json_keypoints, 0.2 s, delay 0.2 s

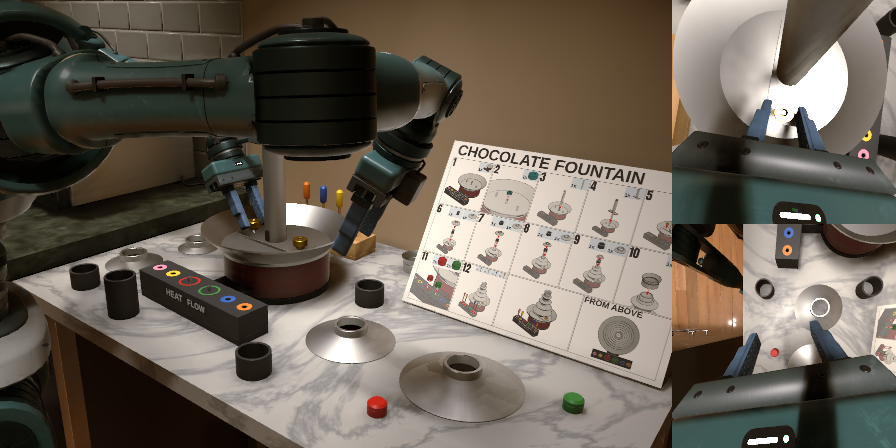R 404 -277 211, -21 36 -91, 87 49 -1, 70. L 469 124 108, 10 -53 -84, -98 -19 1, 35. Base. Camera -63 -882 487, 55 77 -32, 81 -58 1
{"right": {"points": [429.8, -320.6, 320.2, 365.4, -298.9, 211.6, 443.5, -254.9, 211.1]}, "left": {"points": [457.7, 188.5, 208.6, 442.6, 119.0, 108.1, 496.2, 129.5, 107.7]}, "base": [0.0, 0.0, 0.000]}

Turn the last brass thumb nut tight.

{"left": {"points": [456.4, 191.9, 211.1, 443.0, 123.5, 110.0, 494.3, 133.4, 109.9]}}
